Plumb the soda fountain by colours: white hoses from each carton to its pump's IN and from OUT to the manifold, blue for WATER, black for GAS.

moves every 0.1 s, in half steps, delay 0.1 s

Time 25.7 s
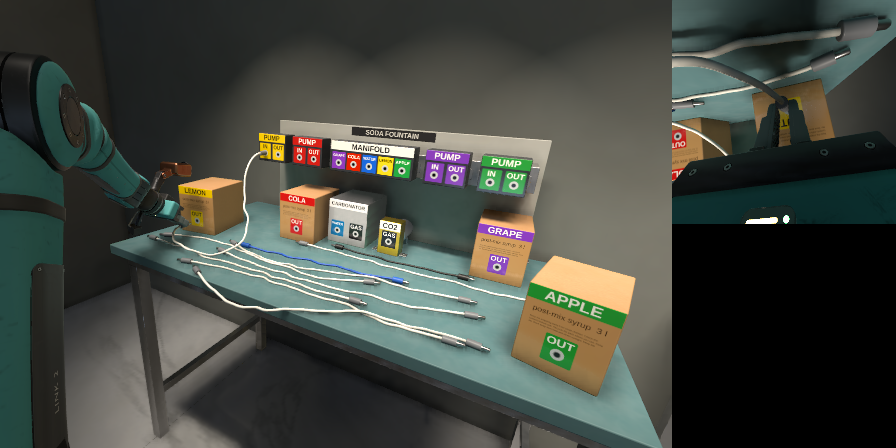C518 R383592512525563573405500533013

hold
R506500513
R510502524
R514504535
R514504537502500500500
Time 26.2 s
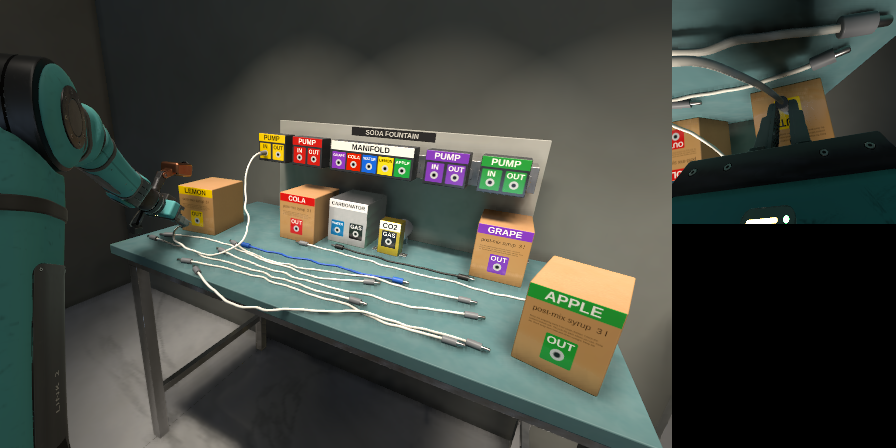C518 R384592515525563573405500532013

R513498531
R511496526
R510496522
R511498520502500498500
R507496518
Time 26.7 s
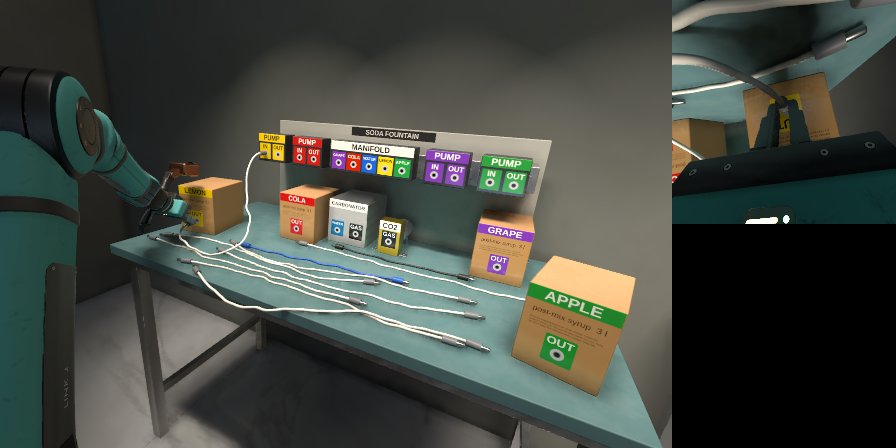C518 R386593521525563574405500532013

R508496514
hold
hold
hold
hold
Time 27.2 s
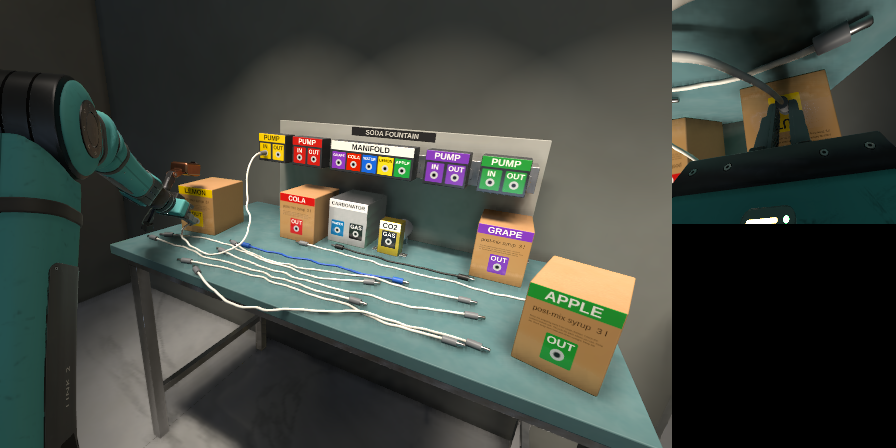C518 R387593522525563574405500532013

hold
hold
R501496496502500500500
R499496492
R506496511
R514496533501500496500
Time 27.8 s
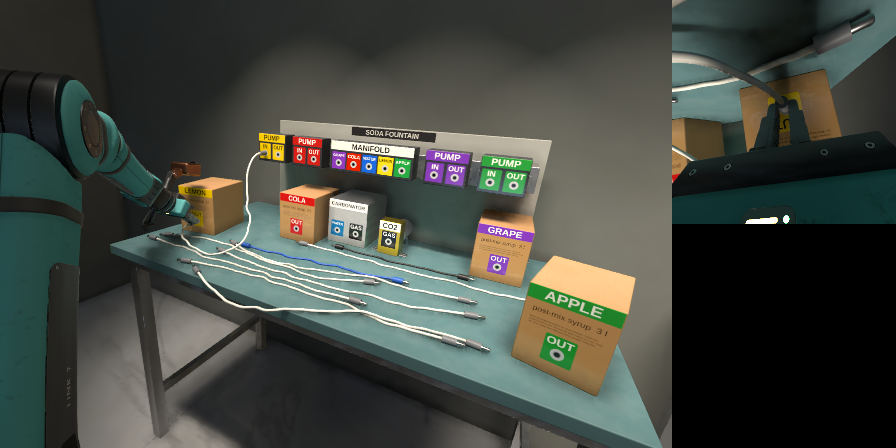C518 R387593523525562574405500532013

R515496539495502481500
R514498537493500462500
R508498524489500449500
R505496517487498447500
R504496513491498462500
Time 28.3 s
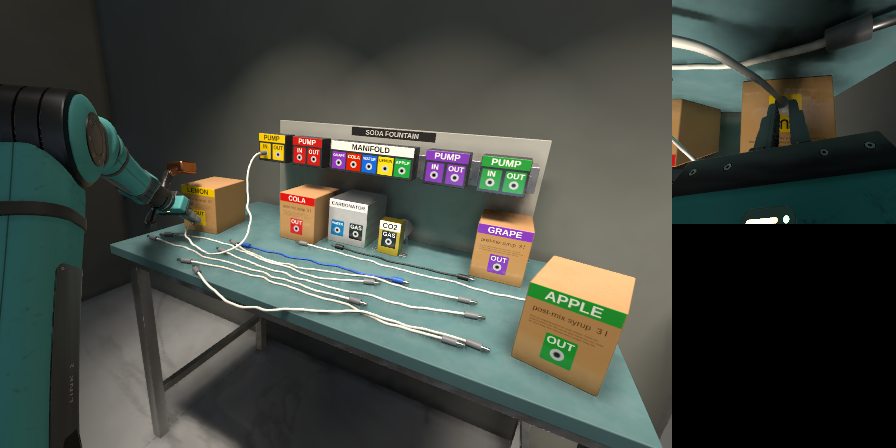C518 R388593527538561569408521532013

R504496509496498479500
hold
hold
hold
R507496505513500529500
R507498507524500559500
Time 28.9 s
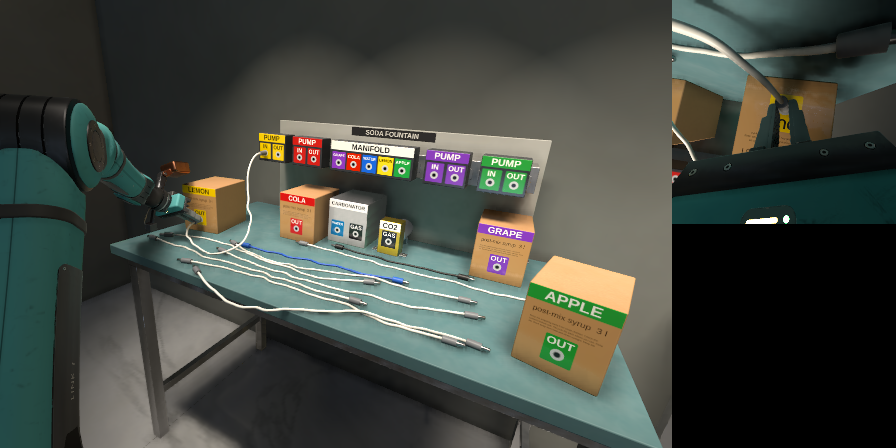C518 R388593527544560567410531531013

R509496508531500585500
R509496506534500590500
R509496506531502585500
R509496504527502572500
R507498505511504528500
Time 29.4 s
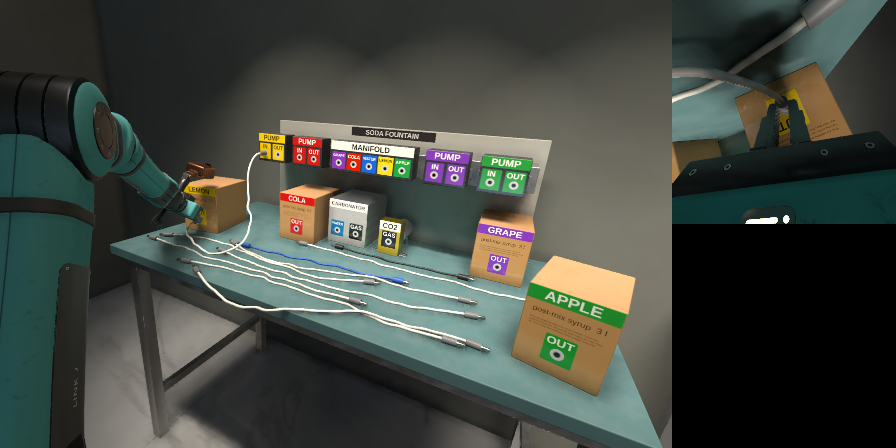C518 R389593528508560580408473530013

R505496505495504481500
R503496507482504444500
R503496507480502433500
R503496507485500450500
hold
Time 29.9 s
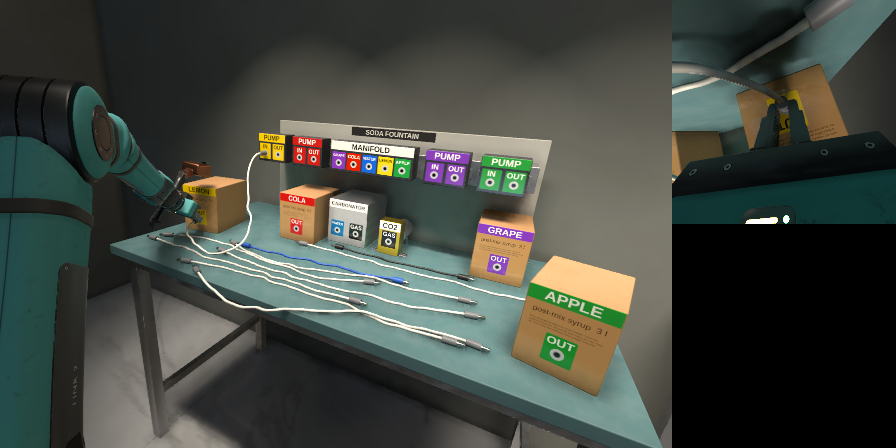C518 R389593528523562575406496533013

hold
hold
hold
R507498507511500520500
R507498507518500544500
R508498510527500566500
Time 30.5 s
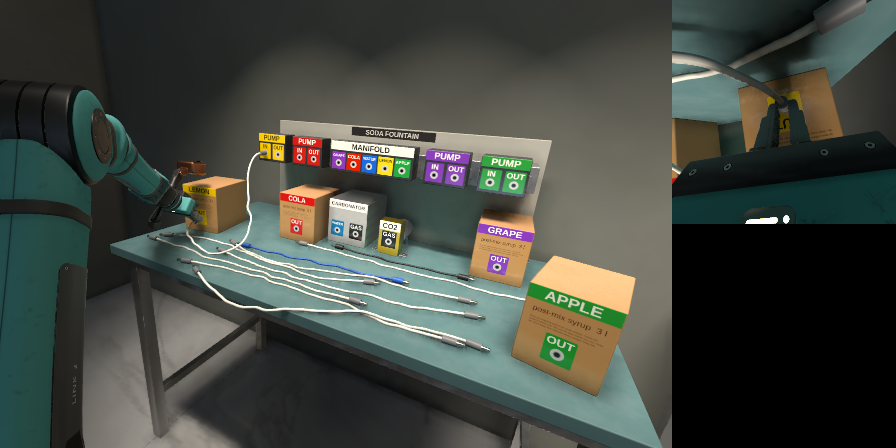C518 R389593528524563574405497532013

R509498508525500566500
R509498508511502526500
R507496507494502479500
R505496507482504444500
R502496509480502433500
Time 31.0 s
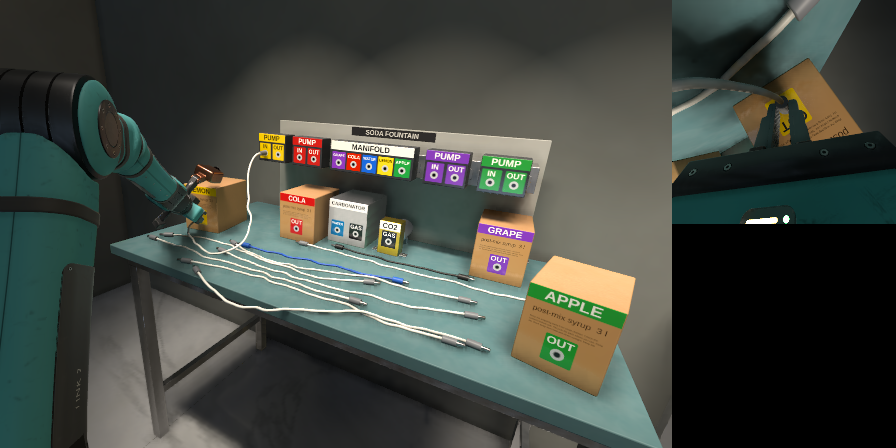C518 R389593529505559581410467530013

R501496506487500451500
R503496507
hold
hold
hold
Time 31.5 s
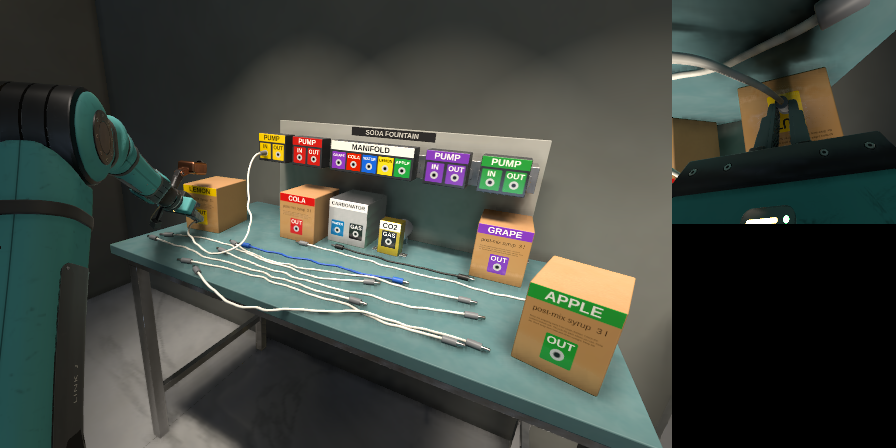C518 R389593530525563574405499532013

R505498507494500475500
R504498509487500451500
R502498511480500431500
R502498513480500433500
R504498513493498474500
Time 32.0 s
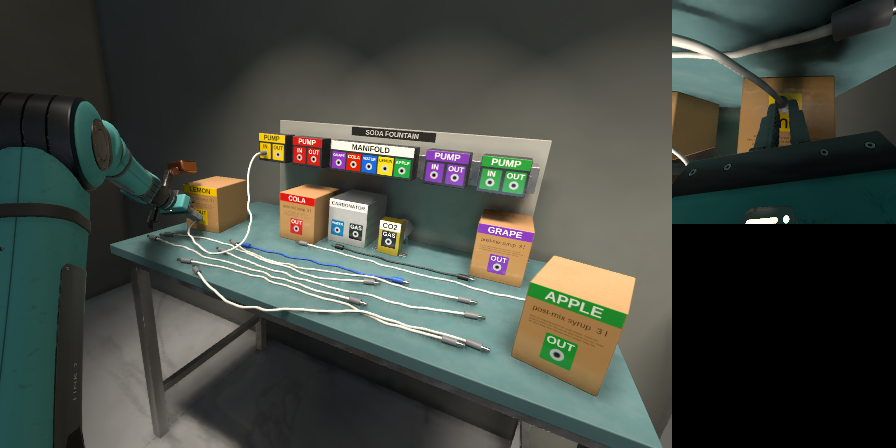C518 R389593530542560568409527532013

R506498511509498520500
R509498508520496557500
R509496506525498566500
R508496503520500548500
hold
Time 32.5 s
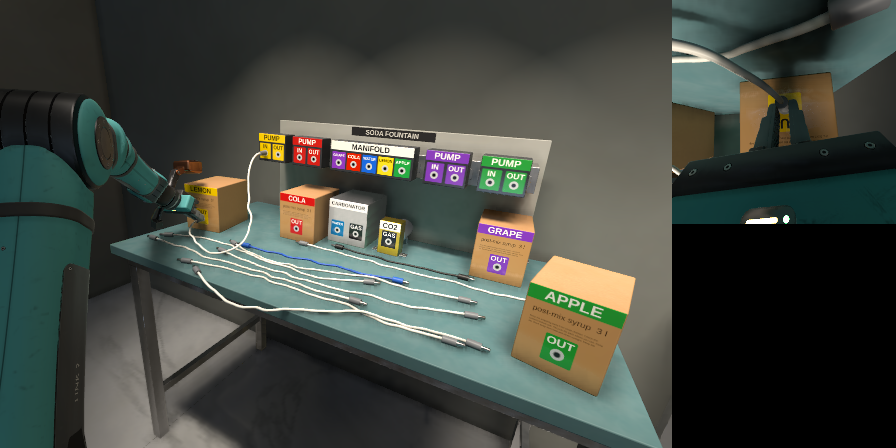C518 R389593531526563573405504531013

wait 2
R504496503
hold
R505496505508502514500
R507498507516502537500
R508498510522502559500
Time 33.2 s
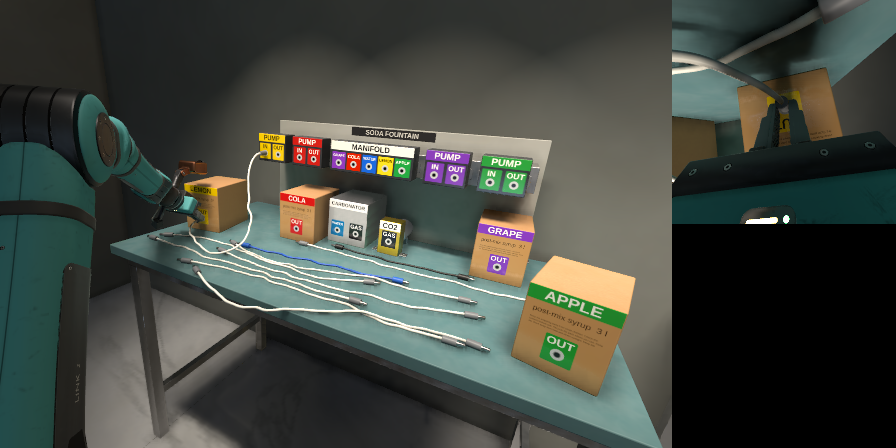C518 R389593531525562574405500532013

R510498510526500570500
R511498508518502546500
R507498507502502500500
R504496509487504459500
R502496509479504435500
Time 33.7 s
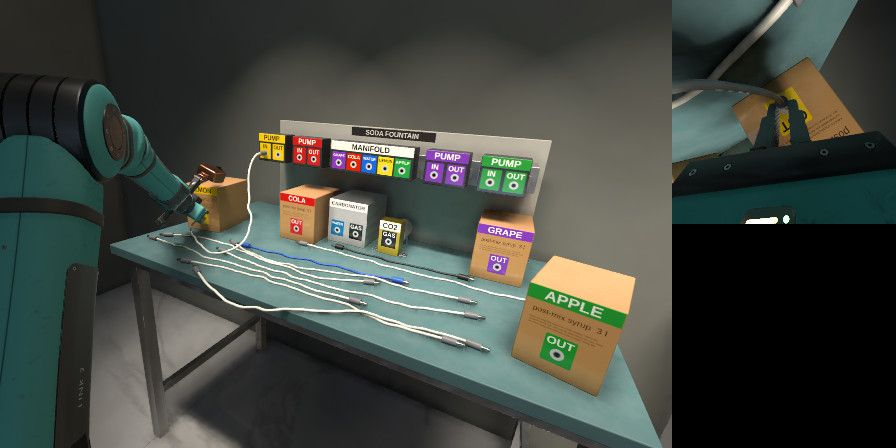C518 R390593532503558581411464529013

R502496509482500442500
R503496507491498462500
R503496507497498483500
hold
hold
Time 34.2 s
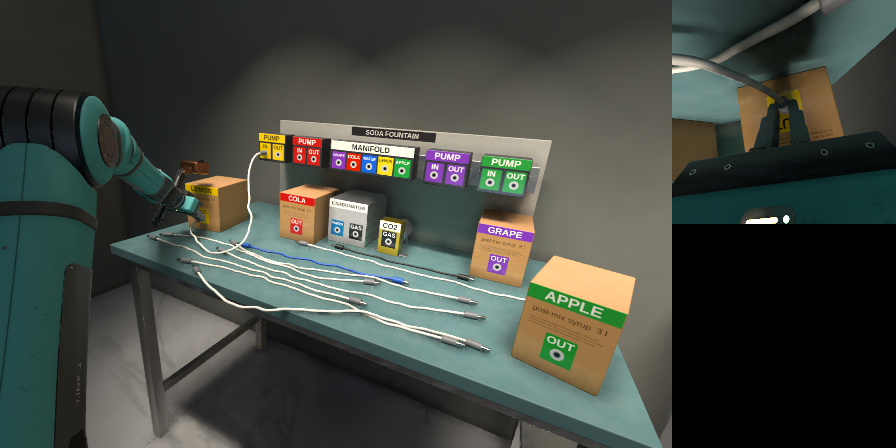C518 R390593532525563574405499532013

hold
R505498507494500475500
R504498511487500451500
R504498511480500431500
R502498513481500436500
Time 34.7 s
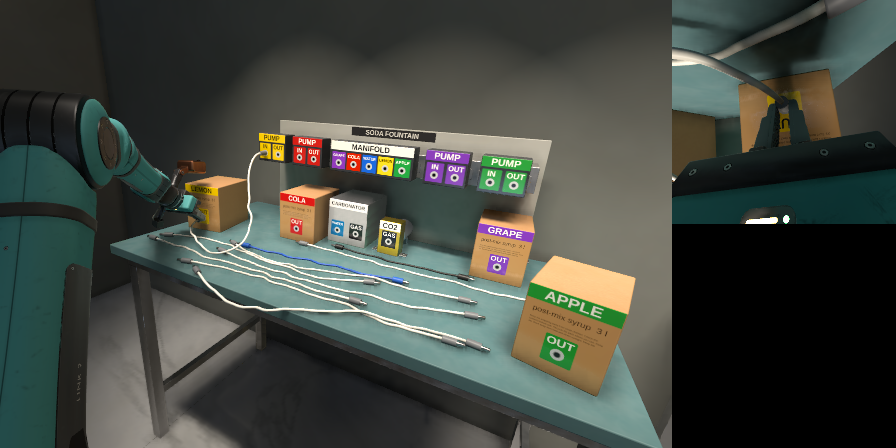C518 R390593532536562570407517533013

R504498511494498475500
R506498511509498520500
R508498510520498555500
R511498508525498566500
R509498506520500548500
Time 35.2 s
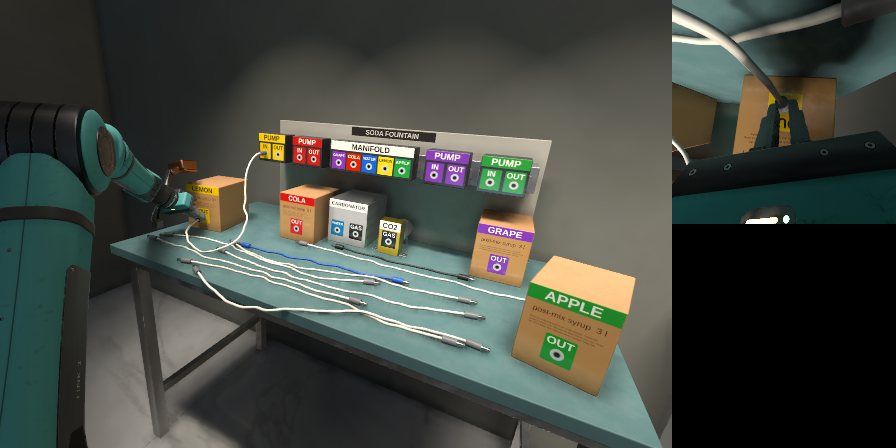C518 R390593534539561569408523531013

R508498503
hold
R504498503504502501500
hold
hold
hold
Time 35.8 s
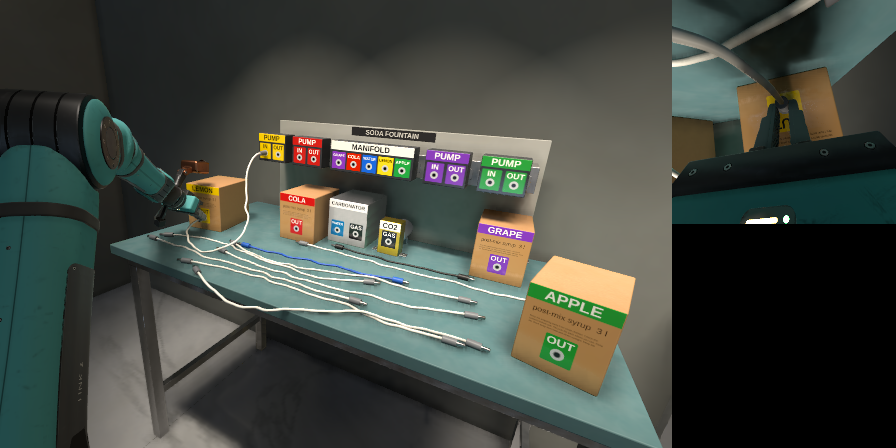C518 R390593534525562574405501532013

R504492503500500502500
R502488502495500503500
R500488498
R499488492
R495488483
R493488472
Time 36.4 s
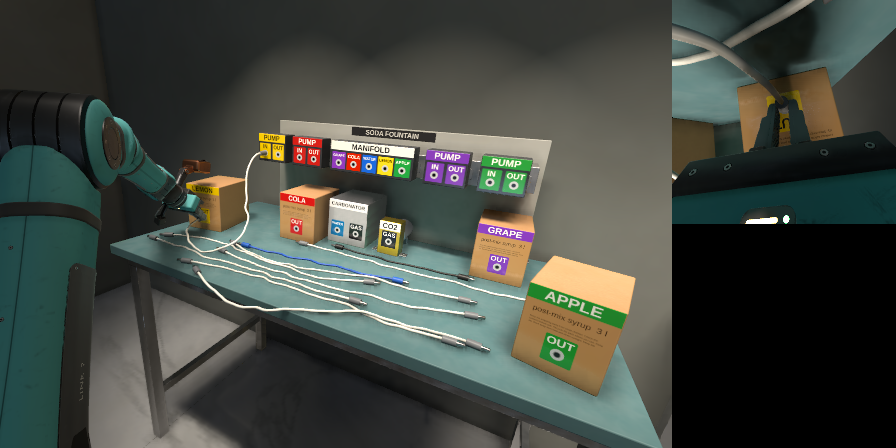C518 R390593534525565572405500532013

R490488466
R488490463
R490494468500500500500
R492498476502500500500
hold
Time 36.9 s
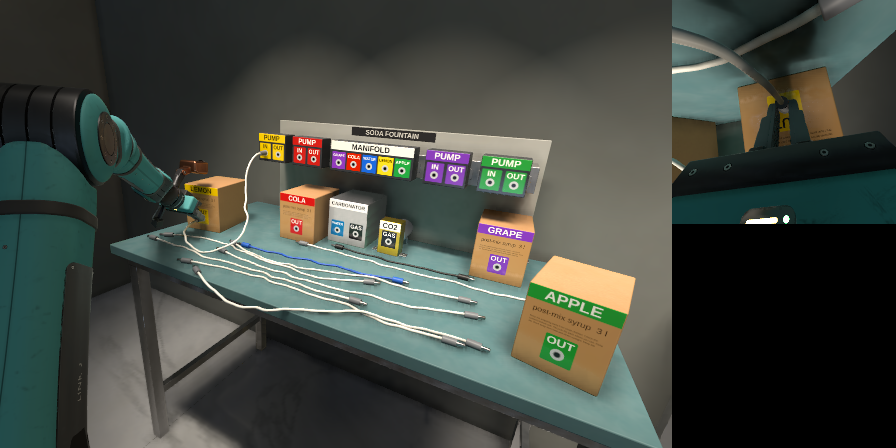C518 R389592530525562574405500532013

R494500487500500500500
hold
hold
hold
R500500500490500478500
R504500509482502452500
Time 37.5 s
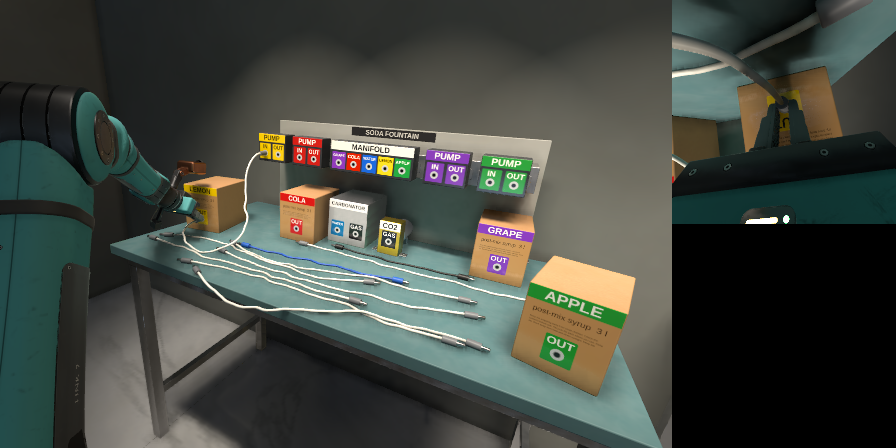C518 R389593530525561575405500532013

R504500511476502433500
R502500513477500437500
R502500513492498476500
R506500511508496522500
R508498510520496557500
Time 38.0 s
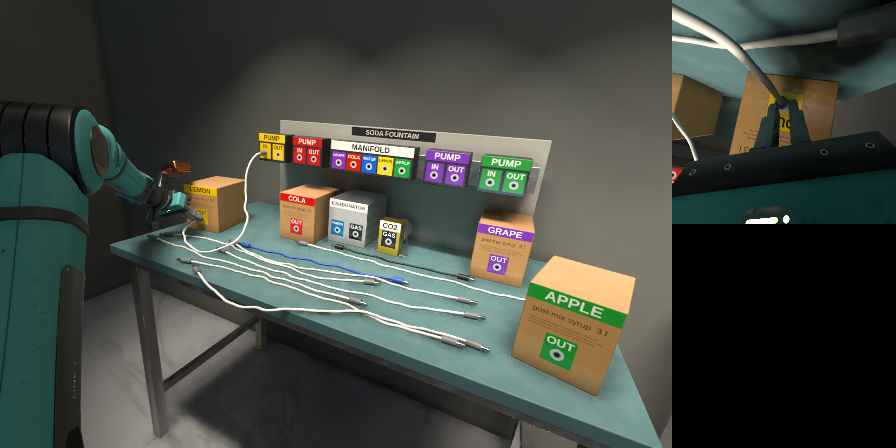C518 R388593531548558566413537532013

R511498506526498570500
R509498504527500572500
R509498504527502572500
R509500504527502572500
R509500506525502566500
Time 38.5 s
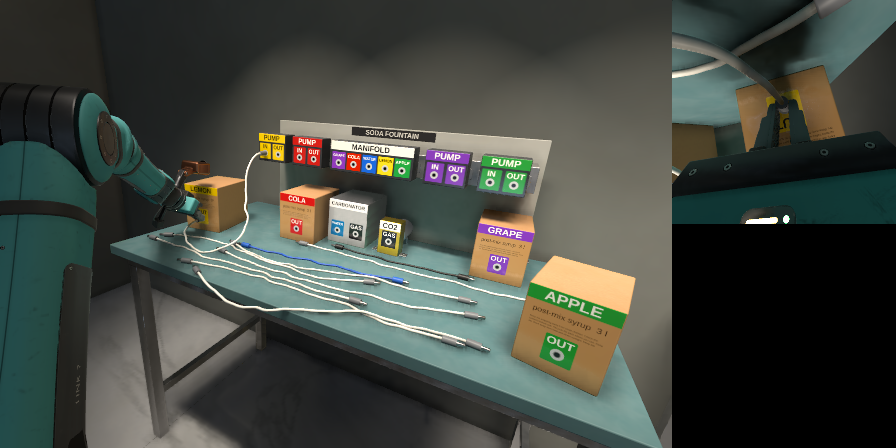C518 R389593531518562576406489531013

R509498506509502526500
R507498507493504480500
R505498507482504444500
R502498509480502433500
R503498507485500450500
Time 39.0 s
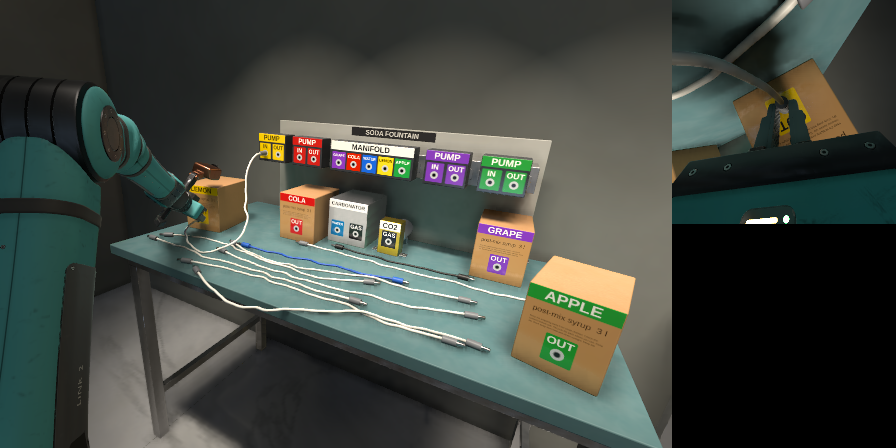C518 R390593532512561578408477532013

hold
R505498507500500490500
hold
hold
hold
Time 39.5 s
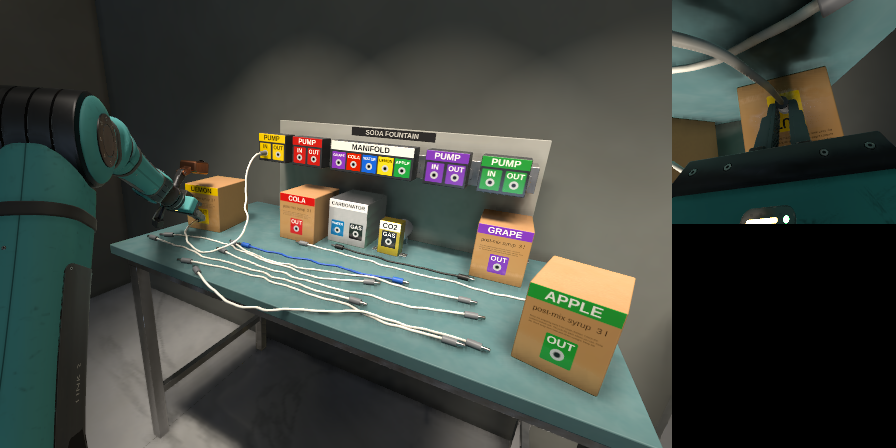C518 R390593532525562574405499533013

R504498503502500498513
R502496500
R496488487
R488472467
R474454453500502500500
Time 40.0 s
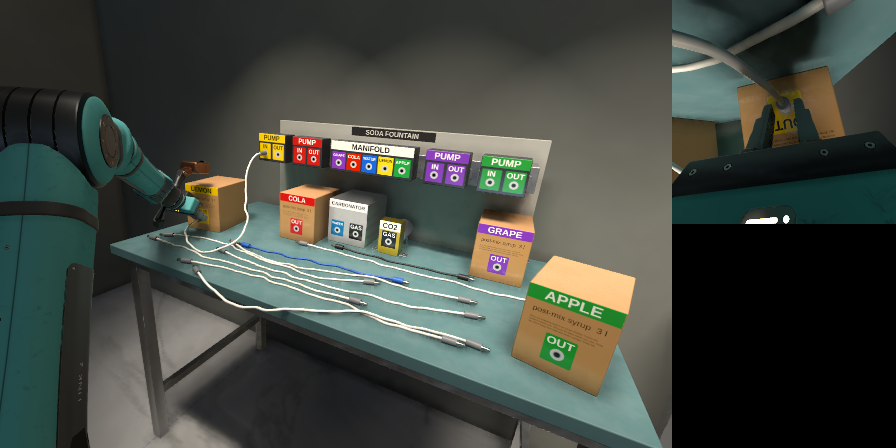C518 R390593532525562574406500533026

R458448454500506500500
R433456490498512500500
R411468530498518500500
R406482558498522500500
R412488561498520500500
